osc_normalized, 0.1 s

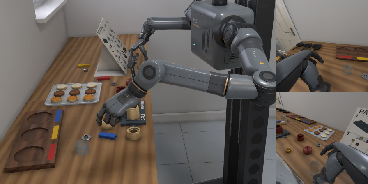R 292 -487 934, -4 42 -91, 100 -1 -5, 45, tips 17 5 124, 27 87 125, 6 44 74, -13 40 66. L 598 337 1045, 15 -43 -89, -91 -41 5, 44, tips 17 -5 123, 27 -88 125, 6 -44 75, -13 -40 67. Base. Camera 751 1387 1610, -21 -89 -41, -97 25 -6

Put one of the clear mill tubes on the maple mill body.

[-0.013, -0.017, -0.020, -0.001, -0.004, -0.012, 0.07, 0.000, 0.000, 0.000, 0.000, 0.000, 0.000, 0.000, 0.000, 0.000, 0.000, 0.000, 0.000, 0.000, 0.000, 0.000, 0.000, 0.000, 0.000, 0.08, 0.000, 0.000, 0.000, 0.000, 0.000, 0.000, 0.000, 0.000, 0.000, 0.000, 0.000, 0.000, 0.000, 0.000, 0.000]
